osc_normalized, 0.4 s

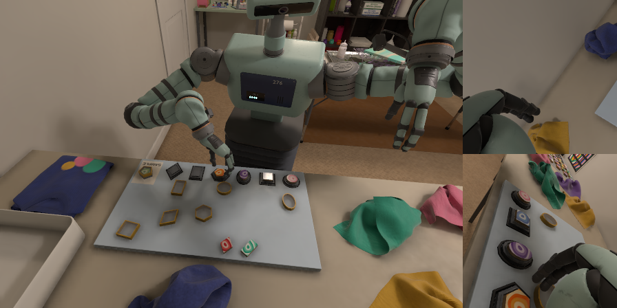R 437 -73 55, 1 0 -100, 34 94 0, 40, tips 12 13 105, 18 65 105, 3 65 105. L 479 291 306, 0 0 -100, -100 0 0, 81, tips 13 10 103, 18 -89 104, 3 -90 105. Base. Camera 925 90 560, -73 -20 -66, -28 96 2

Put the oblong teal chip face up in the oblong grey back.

[0.411, 0.280, 0.021, -0.004, 0.007, -0.064, 0.01, 0.000, 0.000, 0.000, 0.000, 0.000, 0.000, 0.000, 0.000, 0.000, 0.000, 0.000, 0.000, 0.000, 0.000, 0.000, -1.00, 0.000, 0.000, 0.000, 0.000, 0.000, 0.000, 0.000, 0.000, 0.000, 0.000, 0.000, 0.000]
